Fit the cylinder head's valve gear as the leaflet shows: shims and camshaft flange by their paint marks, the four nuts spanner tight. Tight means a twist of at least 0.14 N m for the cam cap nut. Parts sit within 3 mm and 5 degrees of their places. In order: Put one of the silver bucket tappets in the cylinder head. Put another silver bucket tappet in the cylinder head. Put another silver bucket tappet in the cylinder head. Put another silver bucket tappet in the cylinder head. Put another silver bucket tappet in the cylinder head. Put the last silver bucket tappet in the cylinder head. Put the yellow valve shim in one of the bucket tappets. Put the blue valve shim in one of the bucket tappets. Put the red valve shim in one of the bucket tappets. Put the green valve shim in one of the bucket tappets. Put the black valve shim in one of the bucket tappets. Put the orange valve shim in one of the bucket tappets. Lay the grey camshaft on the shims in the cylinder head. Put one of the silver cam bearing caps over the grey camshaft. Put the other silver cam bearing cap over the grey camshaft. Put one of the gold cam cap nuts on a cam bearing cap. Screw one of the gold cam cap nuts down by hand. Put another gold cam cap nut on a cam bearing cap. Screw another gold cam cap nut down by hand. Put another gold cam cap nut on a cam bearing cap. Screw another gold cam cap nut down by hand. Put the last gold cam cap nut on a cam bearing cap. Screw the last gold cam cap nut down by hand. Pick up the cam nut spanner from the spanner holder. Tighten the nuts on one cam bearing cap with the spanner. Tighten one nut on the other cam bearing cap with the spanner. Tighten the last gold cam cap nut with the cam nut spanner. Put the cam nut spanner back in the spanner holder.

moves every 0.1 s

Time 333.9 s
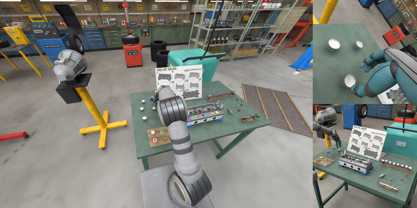C544 R495648399500600499451501587040t512513604i520566606m506566605e513566308

R501532501
R501526500t500503500i500496500m500497500
R500517500t500505500i500494500m500495500
Rt500505500i500494500m500495500
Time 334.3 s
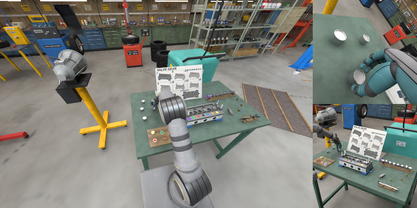C544 R495657399500600499451501587035t512515604i520562606m506563605e514568311

R500504500t500504500i500494500m500495500
Rt500504500i500493500m500495500
Rt500504500i500493500m500495500
Rt500499500i500498500m500495500
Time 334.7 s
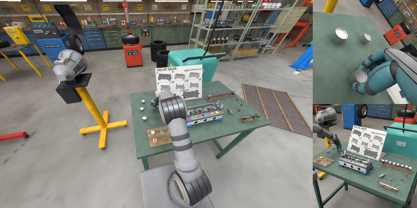C544 R495658399500600500451500587026t512519605i520557606m506558605e514569312

Rm500495500
Rt501504499i499495498m500499499
Rt501512498i499493498m500498498
Rt501515497i499492498m499497498
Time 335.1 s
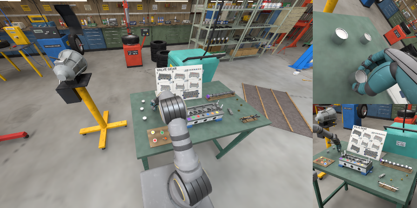C544 R495658399500600500451500587024t512518604i520554605m506555605e514569312

Rm499496498
hold
R501498500t502513497i498492498m500495499
R504490499t502514497i498491498
